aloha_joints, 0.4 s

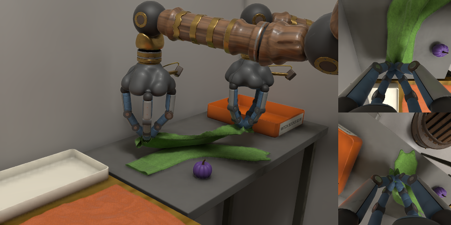R joints 68 43 -96 111 43 -101 -37, 566 -257 84, 1 0 -100, 21 98 0, 5, tips 0 -11 180, 13 1 180, 0 14 180, -11 1 179. L joints -61 47 73 80 -44 -95 34, 697 1 82, 1 -1 -100, -73 -69 0, 2, tips 0 12 178, 10 -1 178, 0 -10 178, -13 0 179. Torso joints 473. Base. Camera 67 646 430, 62 -72 -31, -75 -66 4
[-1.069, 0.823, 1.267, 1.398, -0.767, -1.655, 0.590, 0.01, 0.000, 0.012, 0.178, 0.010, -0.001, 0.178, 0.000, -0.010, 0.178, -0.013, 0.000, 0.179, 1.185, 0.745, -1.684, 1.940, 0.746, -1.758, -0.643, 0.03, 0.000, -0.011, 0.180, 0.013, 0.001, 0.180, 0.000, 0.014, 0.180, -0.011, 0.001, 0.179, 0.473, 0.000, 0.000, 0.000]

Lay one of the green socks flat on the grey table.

[-1.132, 0.735, 1.320, 1.438, -0.705, -1.638, 0.580, 0.00, 0.000, -0.009, 0.164, -0.021, 0.000, 0.155, 0.000, 0.020, 0.156, 0.020, 0.000, 0.155, 1.260, 0.687, -1.819, 1.946, 0.668, -1.711, -0.612, 0.00, 0.000, 0.014, 0.163, -0.021, 0.000, 0.155, 0.000, -0.020, 0.156, 0.021, 0.000, 0.155, 0.474, 0.000, 0.000, 0.000]
